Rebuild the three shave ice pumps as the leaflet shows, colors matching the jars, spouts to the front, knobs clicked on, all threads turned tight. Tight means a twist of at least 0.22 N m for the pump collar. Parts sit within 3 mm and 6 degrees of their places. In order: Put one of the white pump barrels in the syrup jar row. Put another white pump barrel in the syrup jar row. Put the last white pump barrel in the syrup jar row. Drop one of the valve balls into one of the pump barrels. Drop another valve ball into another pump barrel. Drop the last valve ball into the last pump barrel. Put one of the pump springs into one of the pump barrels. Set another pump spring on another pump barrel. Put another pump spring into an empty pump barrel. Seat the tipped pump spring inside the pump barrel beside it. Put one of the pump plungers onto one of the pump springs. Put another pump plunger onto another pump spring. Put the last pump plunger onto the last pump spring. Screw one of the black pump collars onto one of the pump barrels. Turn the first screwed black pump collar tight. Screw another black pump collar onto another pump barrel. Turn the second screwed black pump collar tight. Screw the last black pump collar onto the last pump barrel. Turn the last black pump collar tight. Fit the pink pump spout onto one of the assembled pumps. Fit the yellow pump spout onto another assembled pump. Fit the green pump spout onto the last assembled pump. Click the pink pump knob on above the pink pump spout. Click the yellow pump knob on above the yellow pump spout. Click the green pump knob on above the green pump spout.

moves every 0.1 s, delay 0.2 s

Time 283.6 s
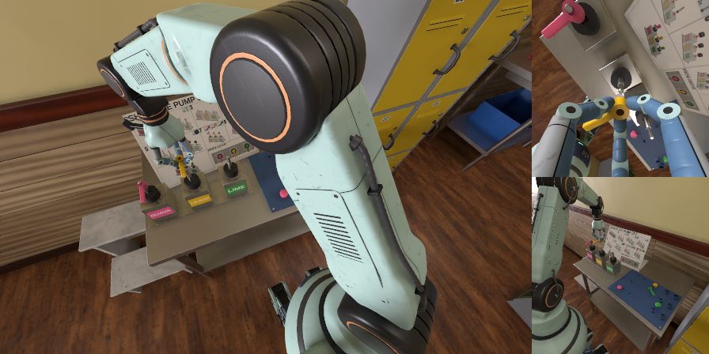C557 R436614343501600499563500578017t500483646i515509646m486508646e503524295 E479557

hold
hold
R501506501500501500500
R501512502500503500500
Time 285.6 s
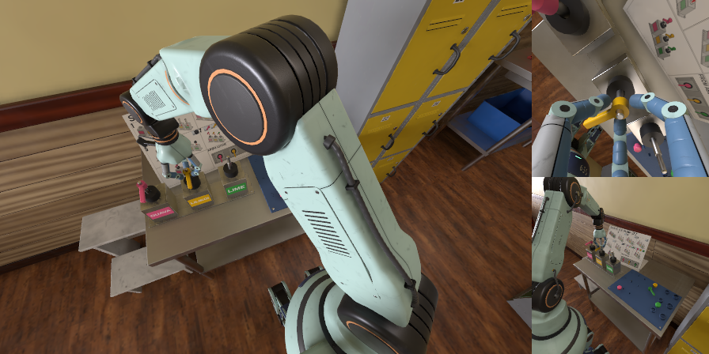C557 R435630343500600499565500576032t500475647i521512647m479511647e499528298 E479557

R501489500
R503479502500499500500
R514471507500496500500
R527470513500492500500
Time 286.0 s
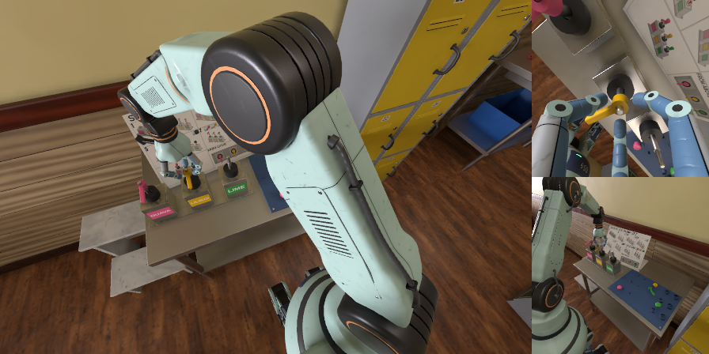C557 R435627343500600500565500576038t500473647i523513646m476513647e499527298 E479557

R539480518500488500500
R546494521500486500500
R547503523500486499500
R547508523500486499500
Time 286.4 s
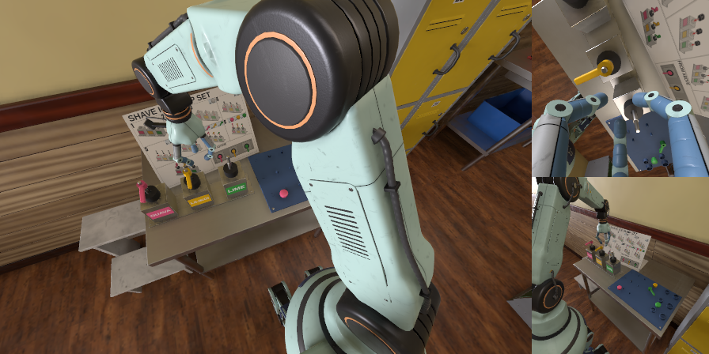C557 R448617350500600500554501584038t500473647i523513646m476513647e508521297 E479557

R548511523500486499500
R548512522500486499500
R547514522500485500500
R547514522500485500500
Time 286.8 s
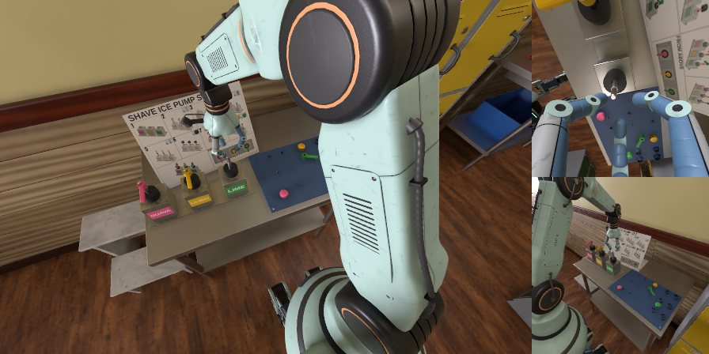C557 R470620360500600499534501594038t500473647i523513646m476513647e517519299 E479557

R547514523500486499500
R546513523501486499500
R547513522501486499500
R547513522500486499500
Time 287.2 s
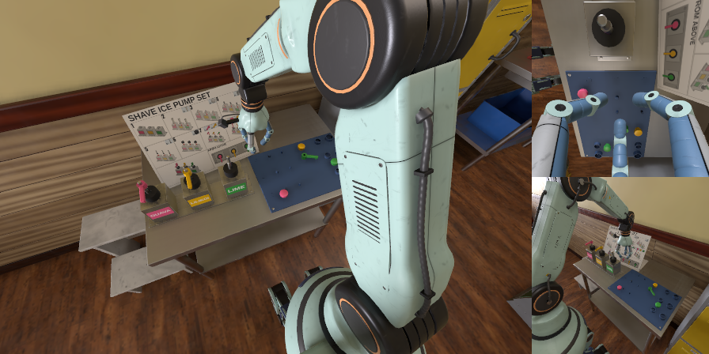C557 R490627370500600499513501599038t500473647i523513646m476513647e523519303 E479557

R547514522500486500500
R547516522500486500500
R546517522501486499500
R544520521501486499500
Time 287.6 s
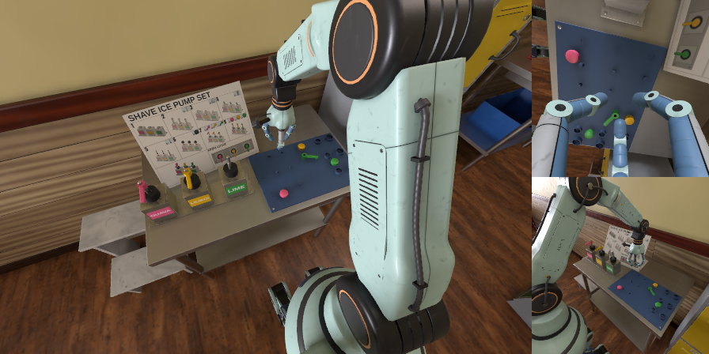C557 R511633380499600499491501600038t500473647i523513646m476513647e530522309 E479557

R542525520500487499500
R539530519500488500500
R531536516501491500500
R522539511501494499500
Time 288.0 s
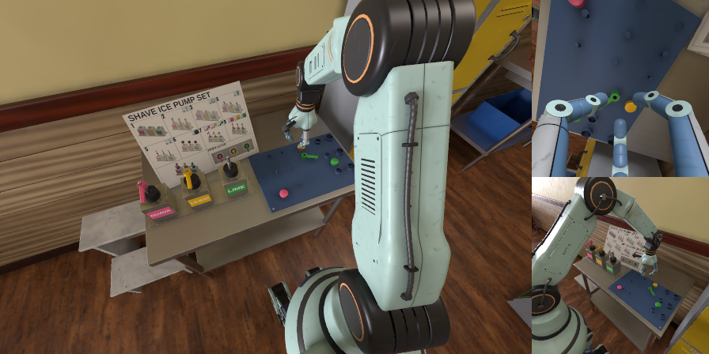C557 R528641388500600499474501596038t500473647i523513646m476513647e536528318 E479557

R512533505500496499500
R505524502
R501512500
R500503500501500500500
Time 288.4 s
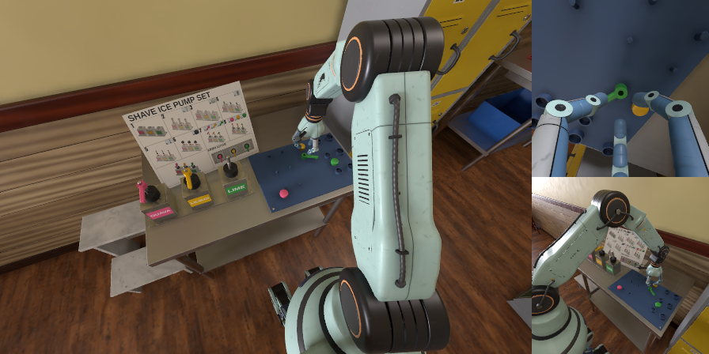C557 R539658393500600499463501593038t500473647i523513646m476513647e540537328 E479557

R499500500
hold
hold
hold
R500508499
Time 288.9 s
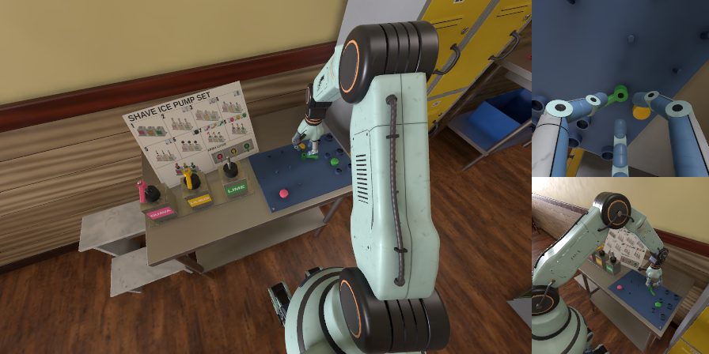C557 R539660394500600500463500593038t500473647i523513646m476513647e540539329 E479557

R500517499
R500522500
R500521501t500505500i496498500m504498500
R500516500
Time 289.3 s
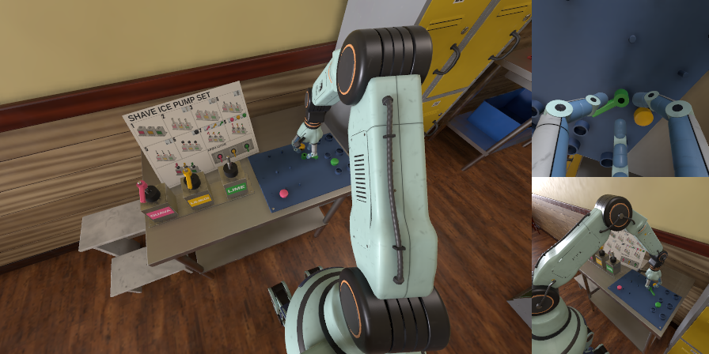C557 R539665393500600499463501593038t500473647i523513646m476513647e540540330 E479557

R500509500t500505500i496498500m504498500
R500504500t500505500i496498500m504498500
R500502500t500505500i496498500m504498500
Rt500505500i496498500m504498500
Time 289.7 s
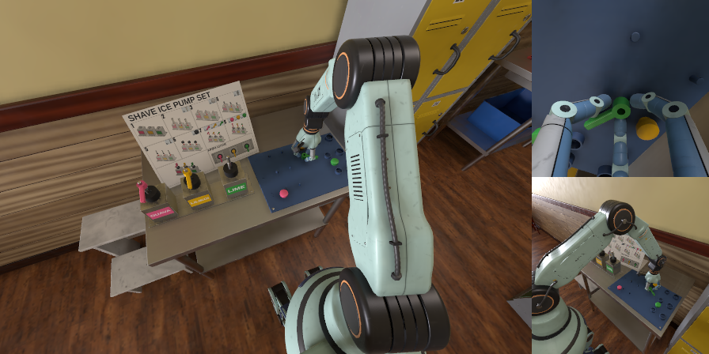C557 R539671393500600499463501593029t500478647i520511646m480511647e540545333 E479557

Rt500505500i496498500m504498500
Rt500505500i496497500m505498500
Rt500503499i496498498m504498498
R500499500t500508496i489493494m511493494
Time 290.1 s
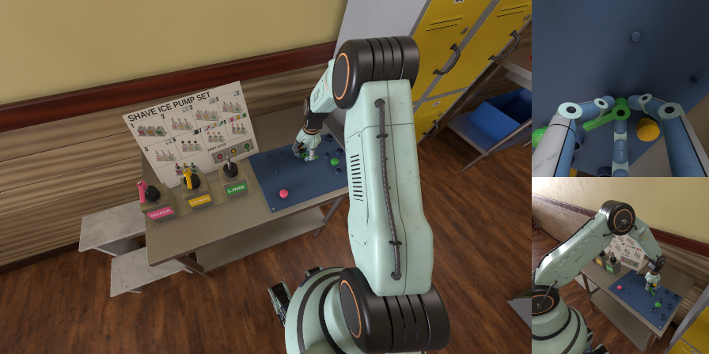C557 R539671393500600500463500593021t500483647i516510647m483510647e540545333 E479557

R499492499t500513492i482490489m518489489
R496482498500502500500t500514492i482489489m519489489
R486472493500506500500m519489489
R476467488500510500500i483490490
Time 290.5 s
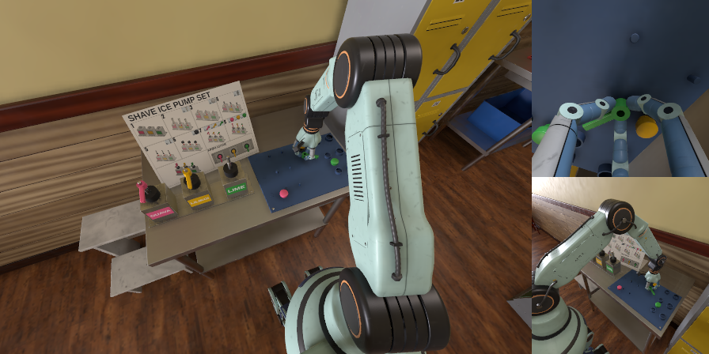C557 R539670393500600500463500593018t500485646i515509646m484509646e540544332 E479557

R468466484500513500500
R464467481500515500500i483491490
R462468480499516500500
R461469481499517500500
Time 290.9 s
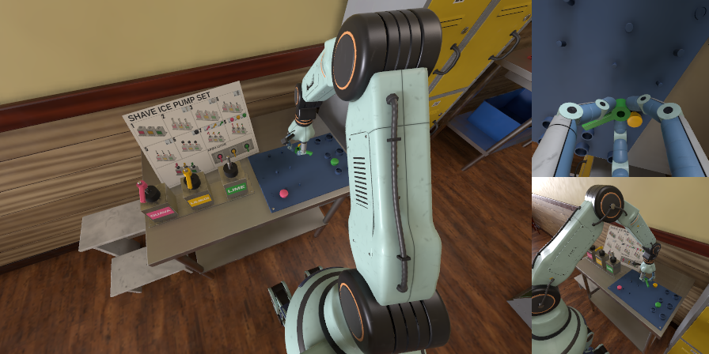C557 R527654388500600500479500598017t500485646i514508646m484509646e536534324 E479557

R460471480499517500500
R460471480500516501500
R460471480500517501500
R461472480499517500500
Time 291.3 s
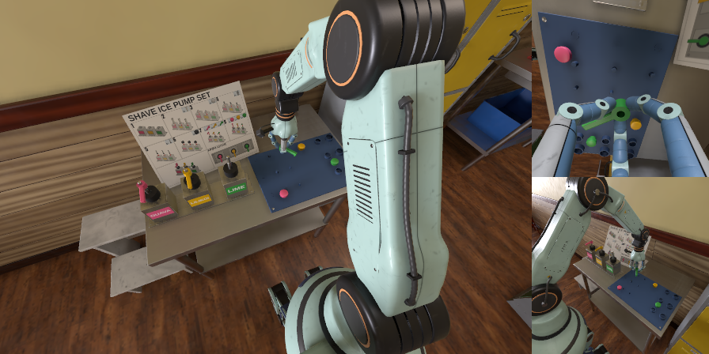C557 R510641379501600500504500600017t500485646i514508646m484509646e530525314 E479557

R460472480499517500500
R460472480500517501500
R460472480500517501500
R460473480500517501500
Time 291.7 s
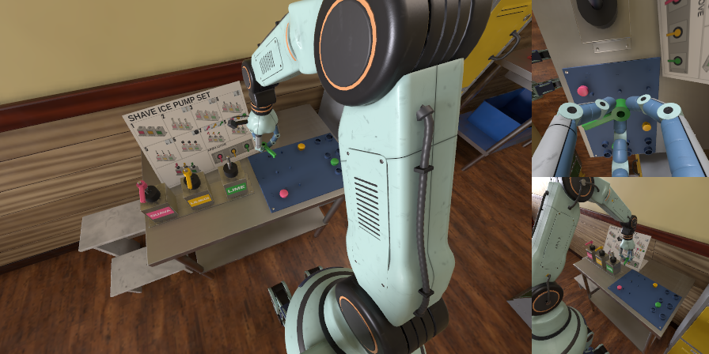C557 R492628370501600500530500595017t500485646i514508646m484509646e525519304 E479557

R459475480500517500500
R460479480499517500500
R468489484499514501500
R477499488500510501500
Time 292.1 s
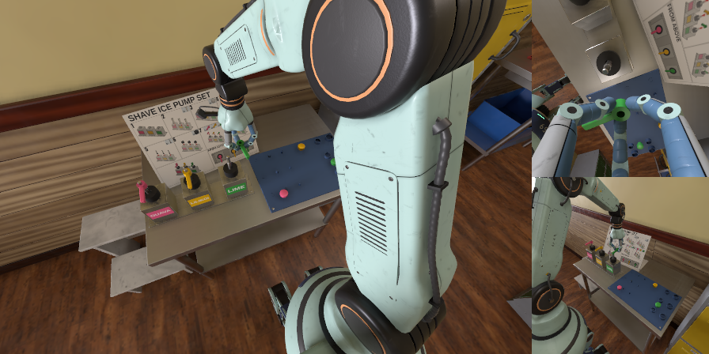C557 R474616360501600500553499585017t500485646i514508646m484509646e521516297 E479557

R487504494500506500500
R496504498i483491491m520489488
R500503500
hold
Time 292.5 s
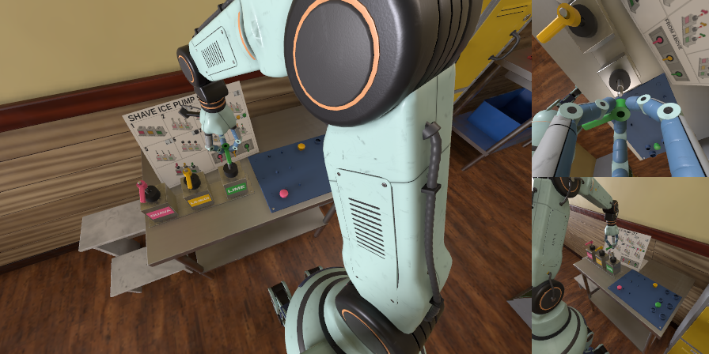C557 R466616356501600500564499577017t500485646i514508646m484509646e518517296 E479557

hold
hold
R500506500500496501500
R500511500500494501500
R500514500500496500500
